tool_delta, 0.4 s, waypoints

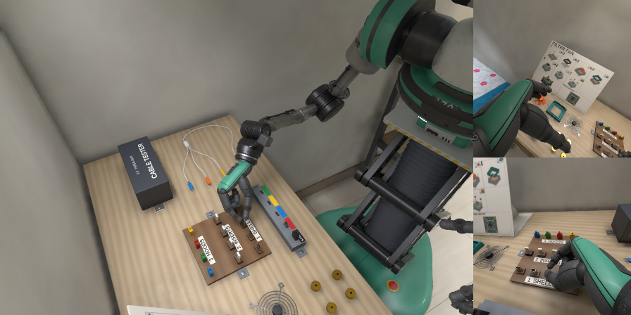R -2 694 454, 27 72 -64, -92 1 -39, 0, tips 16 39 123, 17 56 124, 7 43 69, -9 40 62, -21 40 56. L 307 454 218, -77 60 24, 26 -4 96, 96, tips 15 12 123, 21 -106 124, 4 -106 125, -13 -107 122, -28 -104 102. Base. Camera 737, -2 73 69, 100 2 0

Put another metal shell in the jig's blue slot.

R492500508499500500507t499492502i499506502m500500504r499500504l500499503 L500500500 B500500500
